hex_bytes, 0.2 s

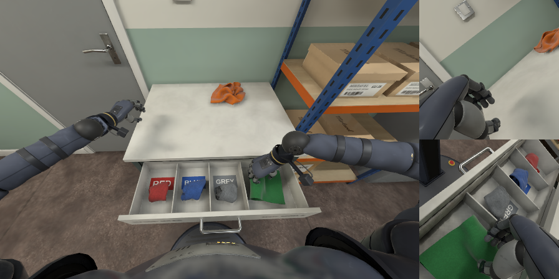R 222 550 226, 32 94 5, -93 33 -14, 33, tips 15 23 125, 21 71 125, 4 71 125, -12 71 121, -27 73 109. L -316 435 485, 17 82 55, -24 58 -78, 27, tips 15 -26 125, 21 -67 126, 4 -68 125, -12 -68 121, -27 -70 109. Base. Head -5 52. Camera 1310, 0 79 62, 100 0 0

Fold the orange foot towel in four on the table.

7FD7DD7707B080E82CA8F800800800800800800800800800800800800800800800800800800800800800B96800800800800800800800800800800800800800800800800800800800800
